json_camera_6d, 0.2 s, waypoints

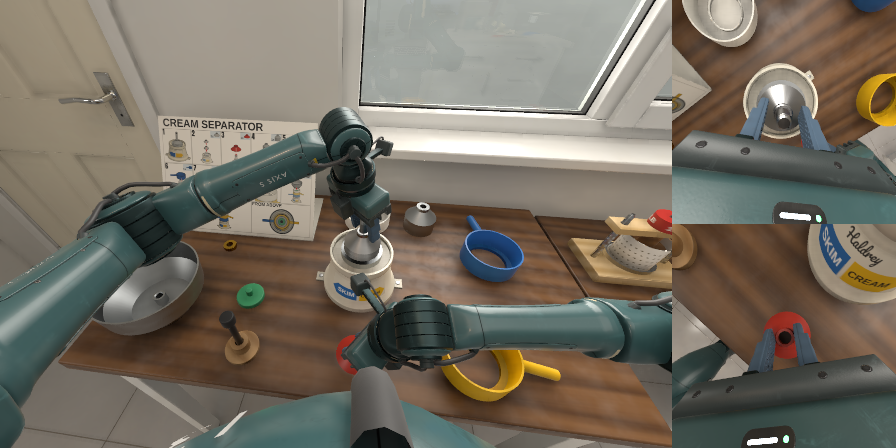R 36 221 494, -32 47 82, 68 -50 54, 26. L 57 8 529, 21 60 77, 58 55 -60, 42. Base. Camera 531, 0 -74 -67
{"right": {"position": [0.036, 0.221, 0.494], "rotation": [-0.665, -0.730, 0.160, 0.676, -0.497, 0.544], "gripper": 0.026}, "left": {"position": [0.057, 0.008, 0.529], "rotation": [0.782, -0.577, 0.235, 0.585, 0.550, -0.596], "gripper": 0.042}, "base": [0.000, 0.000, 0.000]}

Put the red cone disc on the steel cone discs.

{"right": {"position": [0.036, 0.221, 0.495], "rotation": [-0.664, -0.730, 0.162, 0.677, -0.495, 0.544], "gripper": 0.000}, "left": {"position": [0.052, -0.003, 0.515], "rotation": [0.782, -0.577, 0.234, 0.585, 0.550, -0.596], "gripper": 0.042}, "base": [0.000, 0.000, 0.000]}
